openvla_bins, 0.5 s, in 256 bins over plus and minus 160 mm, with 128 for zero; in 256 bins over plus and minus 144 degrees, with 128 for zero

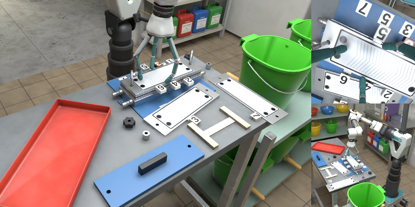R -9 -96 938, -14 79 59, 84 -22 50, 86, tips 0 -45 200, 46 25 200, -46 25 199. Base. Camera 587, 7 -77 -63

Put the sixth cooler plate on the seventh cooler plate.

131 127 130 128 129 128 61 128 143 125 113 119 125 143 119 125 128 128 128
